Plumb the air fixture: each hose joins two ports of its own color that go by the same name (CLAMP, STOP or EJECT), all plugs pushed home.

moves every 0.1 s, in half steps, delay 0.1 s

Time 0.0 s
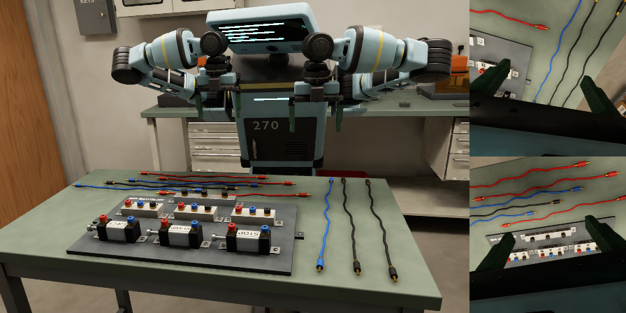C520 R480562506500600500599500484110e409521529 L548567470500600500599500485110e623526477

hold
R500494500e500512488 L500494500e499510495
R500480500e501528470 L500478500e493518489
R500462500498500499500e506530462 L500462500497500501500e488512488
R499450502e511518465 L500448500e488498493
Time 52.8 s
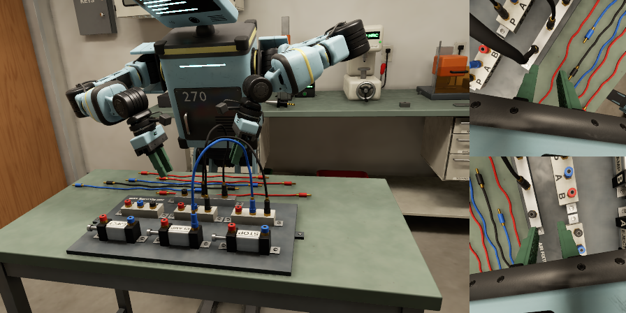C520 R440592471531595493478500402030e368545528 L491589479469595495485500599030e577510504

R447506562509500533500 L516510528504512465500e450468482
R446508564509500533500 L516512528502512464500
R447508562509498536500 L515510525501512463500
R449514563509498536500 L519516527501510463500
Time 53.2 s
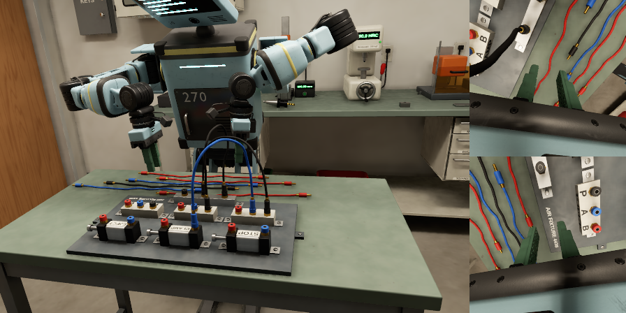C520 R428593484506600498478499403030e363540530 L495590484494600499494500600030e566503501

R451514564509500536500 L519518527500510465500e444498481
R448514565509500536500 L517520526500512465500e448512479
R449514563508500535500e495480501 L516520528500512465500
R451518564509500533500e499464497 L516522528498512464500
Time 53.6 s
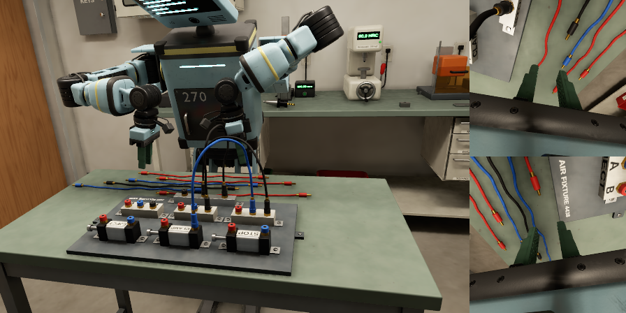C520 R417595498479598504478500402030e361538531 L499594490521598499503500600030e554502496

R454518563510500534500e507452492 L517522526497512466500
R453522565509500536500e516454489 L519528527497512466500
R454522563508500535500e521458487 L519528527495510465500e432532486
R454524563509500533500e525474485 L518532529495510465500e436552483
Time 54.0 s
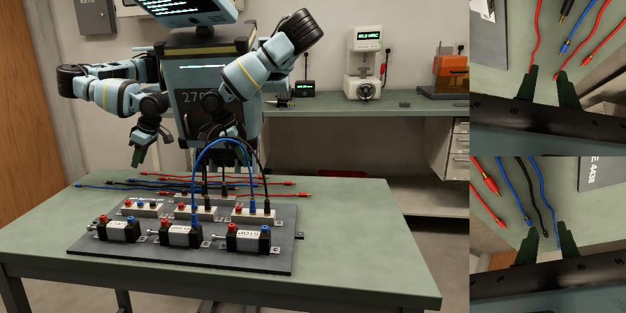C520 R406599512455589510478499402030e362529530 L502599496545589494512500599030e539503493

R457528561510500534500e524500484 L516536528494512466500e433552488
R463530550508500530500 L513538521495510469500
R474528536505500524500 L508532514495508476500
R488520521504500514500 L506522510498504487500
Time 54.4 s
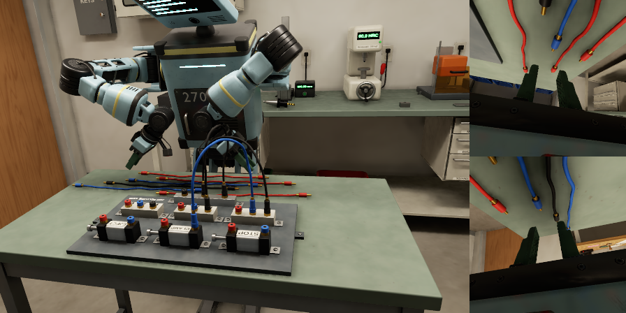C520 R397605524435575514478500402030e366527527 L506606502565575487520500598030e524514491

L502508504
hold
R500502500
R500506500501500498494 L500504500500500500494
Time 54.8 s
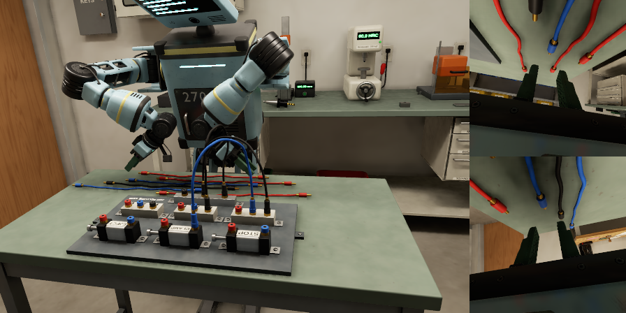C520 R395607527431570515478500402030e368530526 L506609503569571485522500598030e520517490

R500530500 L500526500
R502552501 L502548501500498500500e499546495
R502552501 L502548501e510558492
R501538498 L501536498e509544496
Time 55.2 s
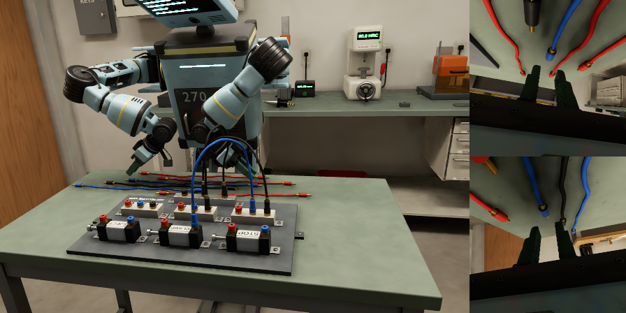C520 R395613527431571516478500402024e369534526 L506614503569571485521500598024e520522490

R502526501 L500526500
R500516500 L500516500
L499510502
hold
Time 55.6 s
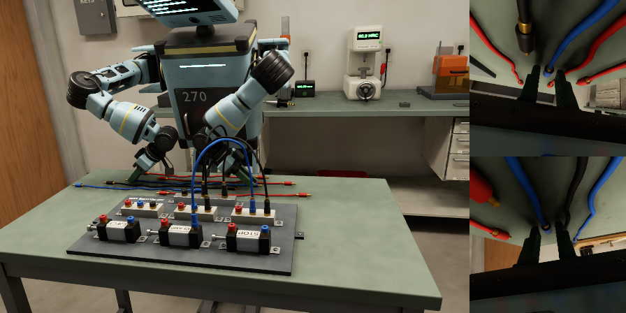C520 R395619527431571516478500402024e371538526 L507620503569571485521500598024e521528490

hold
R500500500500500500476 L500500500500500500476
hold
hold
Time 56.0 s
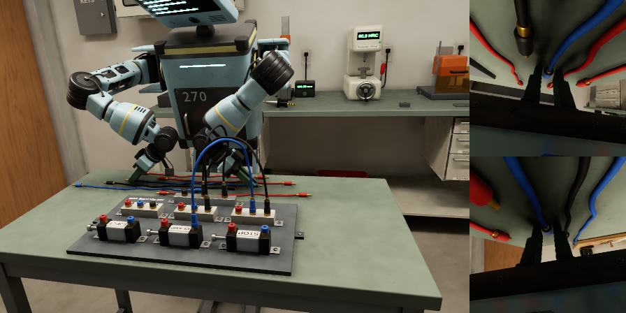C520 R395620527431571516478500402013e371538526 L507620503569571485521500598013e520529490

hold
R501496498 L501496498
R509470496499500495500 L502470497500496507500
R518440492496500486500 L504440493503492515500
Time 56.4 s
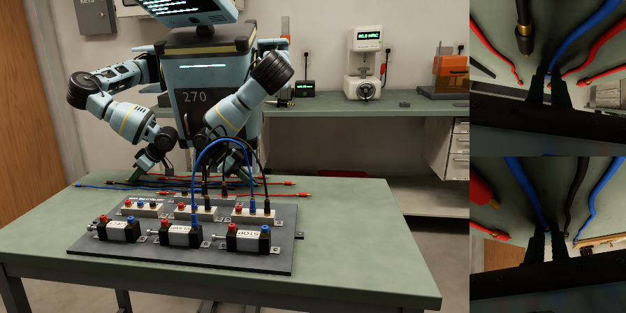C520 R396619527431571516478500402012e371538526 L507619503569571485521500598012e520528489

R527422486495500476500 L508420486505488524500
R529416478494500471500 L510416478506486529500
R533416468493500468500 L510416467506484534500
R537420461492500465500 L511418458503482534500
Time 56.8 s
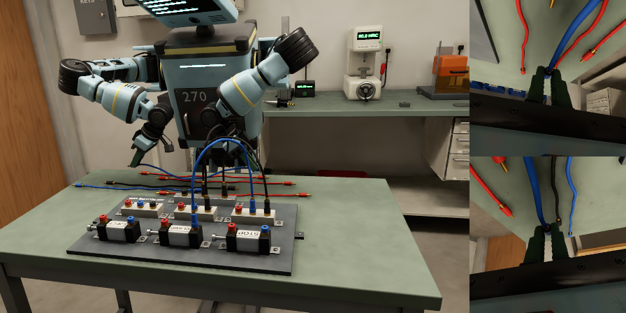C520 R402602523445583512478500402012e364527529 L508602499555583493512500599012e537515490

R541426454492500465500e475456523 L510422448503482534500
R544430449492500465500e485462517 L509428441501484533500e595468540
R550438443494500466500 L506434434500484532500e580476538
R552442435491502467500 L506436427499482534500
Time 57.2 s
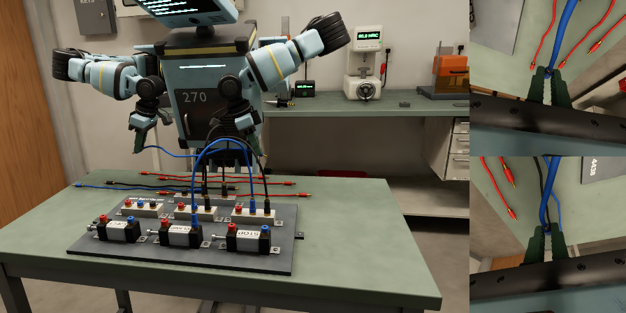C520 R411586513469595507478500402012e358518534 L511586488532595501499500600012e561505498

R555450430491502467500 L504446421499482534500
R557456427492500465500 L505452417496484535500
R559464423492498465500 L502458413494484534500
R558470421492500465500 L502464410494484534500
